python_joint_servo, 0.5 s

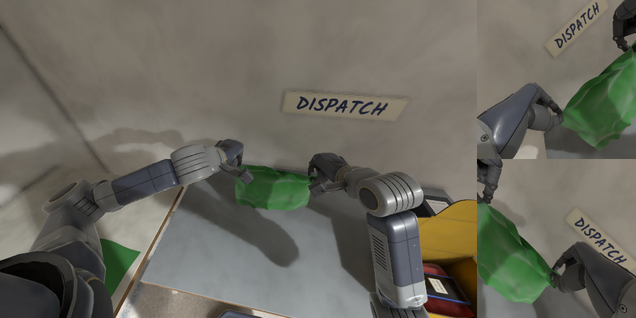R joints 34 37 -41 122 24 -88 12, 510 -148 287, 34 9 -93, 90 24 36, 0, tips 16 40 122, 17 56 124, 7 45 63, -10 43 56, -22 42 51. L joints 43 72 -75 120 33 -77 53, 509 87 299, 35 -9 -93, -90 25 -36, 0, tips 15 -38 125, 17 -53 126, 6 -45 63, -10 -43 56, -22 -42 51. Torso joints 619. Base. Head 10 42. Camera 116 15 687, 73 13 -67, 17 -98 0
right.servo_j([0.600, 0.642, -0.709, 2.126, 0.416, -1.533, 0.208])
right.gripper.move(0.000)
right.move_thumb(0.016, 0.040, 0.122)
right.move_index(0.017, 0.056, 0.124)
right.move_middle(0.007, 0.045, 0.063)
right.move_ring(-0.010, 0.043, 0.056)
right.move_little(-0.022, 0.042, 0.051)
left.servo_j([0.758, 1.249, -1.317, 2.100, 0.575, -1.342, 0.933])
left.gripper.move(0.000)
left.move_thumb(0.015, -0.038, 0.125)
left.move_index(0.017, -0.053, 0.126)
left.move_middle(0.006, -0.045, 0.063)
left.move_ring(-0.010, -0.043, 0.056)
left.move_little(-0.022, -0.042, 0.051)
torso.move(0.619)
base.move(0.000, 0.000, 0.000)
head.move(0.175, 0.735)

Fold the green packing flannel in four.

right.servo_j([0.566, 0.632, -0.725, 1.907, 0.395, -1.354, 0.151])
right.move_thumb(0.016, 0.044, 0.121)
right.move_index(0.017, 0.050, 0.121)
right.move_middle(0.006, 0.044, 0.063)
right.move_ring(-0.010, 0.042, 0.056)
right.move_little(-0.021, 0.041, 0.051)
left.servo_j([0.707, 1.240, -1.331, 1.892, 0.591, -1.215, 0.848])
left.move_thumb(0.016, -0.053, 0.120)
left.move_index(0.019, -0.038, 0.120)
left.move_ring(-0.011, -0.043, 0.056)
